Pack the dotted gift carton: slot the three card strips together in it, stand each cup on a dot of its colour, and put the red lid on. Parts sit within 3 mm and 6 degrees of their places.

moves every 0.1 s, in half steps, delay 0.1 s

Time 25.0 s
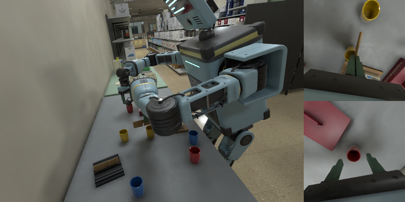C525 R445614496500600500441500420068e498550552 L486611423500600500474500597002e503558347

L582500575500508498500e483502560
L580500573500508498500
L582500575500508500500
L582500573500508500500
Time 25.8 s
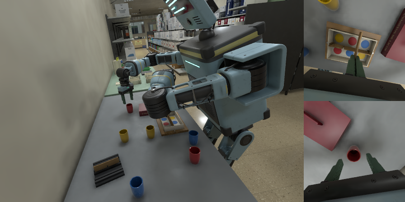C525 R445614496500600500441500420068e498550552 L519614452500600499485501599002e500562378

L512534512
L504522503
hold
hold
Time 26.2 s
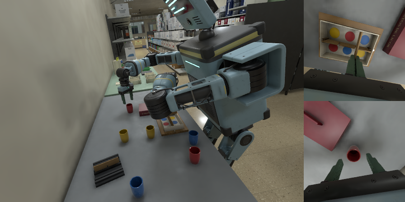C525 R445614496500600500441500420068e498550552 L521618453500600500485500599002e500565379

L498504500
L498510500
L500516500
L500522500
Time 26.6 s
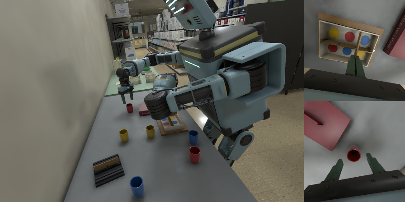C525 R445614496500600500441500420068e498550552 L521620453500600500485500599002e501566379

L500526500
L500526500
L500526500
L500526500
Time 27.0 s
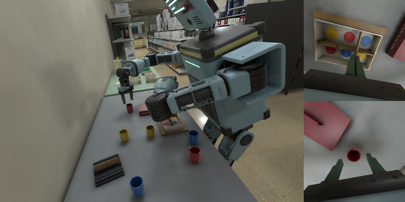C525 R445614496500600500441500420068e498550552 L521625454500600500485500599002e501568379

L500524500
L500522500
L500522500
L500520498
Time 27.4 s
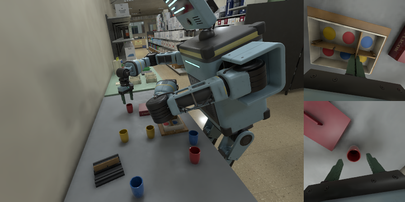C525 R445614496500600500441500420068e498550552 L521630454500600500485500599002e502571379

L500512500
L498510500
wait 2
L500510498500500500514
hold
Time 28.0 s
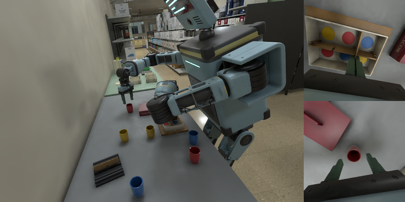C525 R445614496500600500441500420068e498550552 L521630454500600500485500599002e502571379

hold
hold
L500488500
L500470500
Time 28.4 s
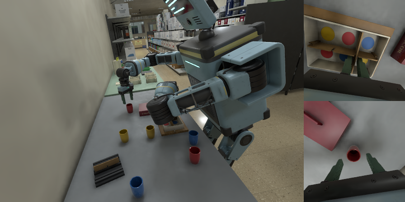C525 R445614496500600500441500420068e498550552 L521631453500600500485500599016e502571379

L498446500
L496426497
L484428484
L463452460498496500500
